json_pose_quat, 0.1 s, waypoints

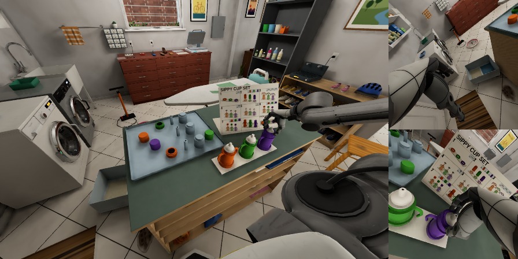R 410 -638 137, 0 -1 -100, 99 -16 1, 45, tips 14 20 134, 26 80 135, 7 82 133, -11 44 64. L 424 526 250, 0 0 -100, -100 0 0, 104, tips 9 10 133, 25 -112 135, 6 -113 135, -11 -113 131. Base. Head -27 40. Camera 127 -36 579, 68 -35 -64, -45 -89 0
{"right": {"position": [0.410, -0.638, 0.137], "rotation": [0.004, 0.762, 0.647, 0.000], "gripper": 0.045, "thumb": [0.014, 0.020, 0.134], "index": [0.026, 0.080, 0.135], "middle": [0.007, 0.082, 0.133], "ring": [-0.011, 0.044, 0.064]}, "left": {"position": [0.424, 0.526, 0.250], "rotation": [0.001, 0.708, -0.707, -0.001], "gripper": 0.104, "thumb": [0.009, 0.010, 0.133], "index": [0.025, -0.112, 0.135], "middle": [0.006, -0.113, 0.135], "ring": [-0.011, -0.113, 0.131]}, "base": [0.000, 0.000, 0.000], "head": [-0.472, 0.699]}

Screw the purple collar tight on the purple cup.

{"right": {"position": [0.408, -0.638, 0.127], "rotation": [-0.002, 0.806, 0.592, -0.003], "gripper": 0.029, "thumb": [0.014, 0.023, 0.134], "index": [0.025, 0.078, 0.135], "middle": [0.007, 0.081, 0.135], "ring": [-0.011, 0.045, 0.062]}, "left": {"rotation": [0.000, 0.708, -0.707, -0.001]}, "base": [0.000, 0.000, 0.001]}
